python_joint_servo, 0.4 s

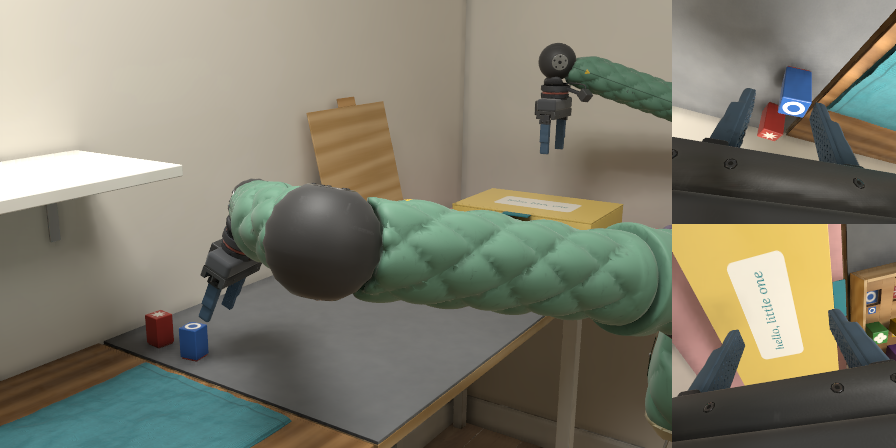R joints 125 81 -102 109 -77 110 -150, 606 -568 263, 0 0 -100, 0 100 0, 84. L joints 121 61 -122 110 -100 66 -121, 805 402 94, 42 6 -91, -16 99 -1, 55. Torso joints 461. Base. Camera -121 1277 564, 59 -77 -25, -80 -60 -1
right.servo_j([2.189, 1.407, -1.773, 1.903, -1.343, 1.913, -2.615])
right.gripper.move(0.084)
left.servo_j([2.104, 1.073, -2.132, 1.915, -1.740, 1.155, -2.115])
left.gripper.move(0.055)
torso.move(0.461)
base.move(0.000, 0.000, 0.000)

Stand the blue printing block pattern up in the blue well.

left.servo_j([2.085, 1.081, -2.130, 1.874, -1.741, 1.137, -2.158])
